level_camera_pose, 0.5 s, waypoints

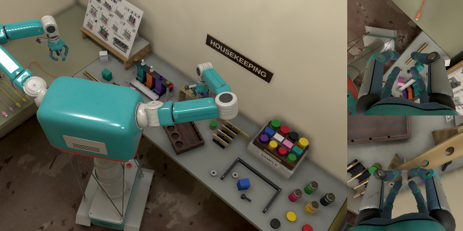R 203 1389 1070, 0 100 0, 45 0 89, 25, tips 0 -19 123, 19 0 123, 0 19 123, -19 0 123. L -560 1275 1230, 1 100 -1, -67 1 75, 35, tips 0 24 123, 24 0 123, 0 -24 123, -24 0 123. Base. Camera 1545, 3 83 56, 100 -4 0
R551847517500600500545500589025t500500500i500500500m500500500r500500500 L360819557501600499433501575035t500500500i500500500m500500500r500500500 B500500500

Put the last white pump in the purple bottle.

R551847517500600500545500589000t500510500i491500500m500489500r510500500
